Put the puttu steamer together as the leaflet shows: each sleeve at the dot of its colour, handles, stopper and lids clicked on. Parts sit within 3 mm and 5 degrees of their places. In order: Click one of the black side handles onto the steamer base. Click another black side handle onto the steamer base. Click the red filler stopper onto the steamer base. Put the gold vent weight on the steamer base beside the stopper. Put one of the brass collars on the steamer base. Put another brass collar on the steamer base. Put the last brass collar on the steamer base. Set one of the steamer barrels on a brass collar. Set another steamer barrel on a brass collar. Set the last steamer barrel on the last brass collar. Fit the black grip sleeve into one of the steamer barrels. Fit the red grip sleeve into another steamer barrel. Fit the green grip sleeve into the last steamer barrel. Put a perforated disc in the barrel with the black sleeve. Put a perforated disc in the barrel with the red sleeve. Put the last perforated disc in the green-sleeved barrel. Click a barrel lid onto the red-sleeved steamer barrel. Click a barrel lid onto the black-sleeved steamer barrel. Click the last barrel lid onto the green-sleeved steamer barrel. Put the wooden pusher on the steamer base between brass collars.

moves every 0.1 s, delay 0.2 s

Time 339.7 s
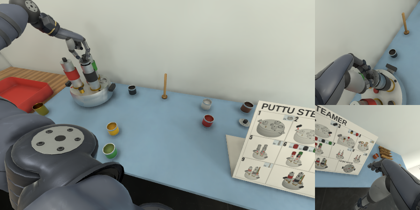C545 R641569245500600500564500577096t515488623i521606624m504606625r487607622l472604602e614552153 L412569399500600500437501423010t515466624i524441625m506442625r490458556l478459551e386539306 E540545

L501505500
L501506500
L500507500
L500509500
L500511501
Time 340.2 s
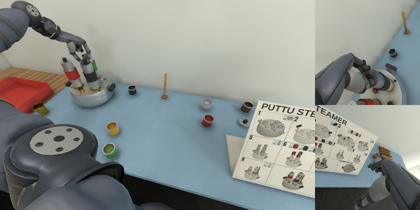C545 R641569245500600500564500577096t515488623i521606624m504606625r487607622l472604602e614552153 L412571399501600501437501423010t515466624i524441625m506441625r490458556l478459551e385539305 E540545

L500513501
L499515501
L500501502499500500500
hold
hold
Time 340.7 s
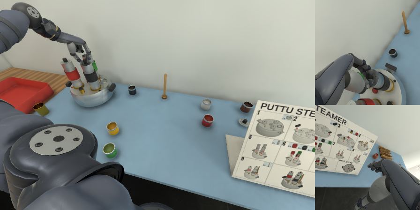C545 R641570245500600500564500577096t515488623i521606624m504606625r487607622l472604602e613552154 L411572400501600502437502423010t515465624i524440625m506441626r490458556l478459551e385539306 E540545

L500502500
hold
hold
L500499501
L500497500
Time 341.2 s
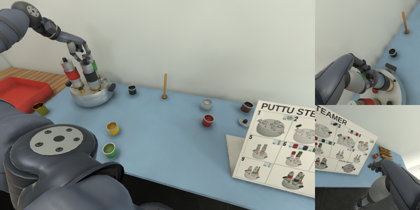C545 R641569245500600500564500577096t515488623i521606624m504606625r487607622l472604602e614552153 L411572399501600501437501422010t515466624i524441625m506442625r490458556l478459551e385539306 E540545

L500496500
hold
hold
hold
hold
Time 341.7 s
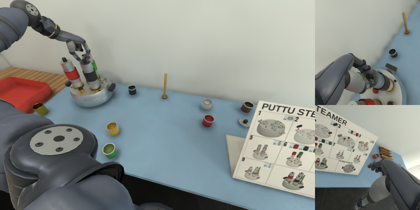C545 R641569245500600500564500577096t515488623i521606624m504606625r487607622l472604602e614552153 L412571399501600501437501423010t515466624i524441625m506441625r490458556l478459551e386539305 E540545

L500501500t500491498i499504499m500504499r500499500
L500502500t500497499i500501499m500501499
Lt500501500i500499500m500499500r500501500
Lt500502500i500498500m500498500r500501500
L501500500t500503500i500497500m500497500
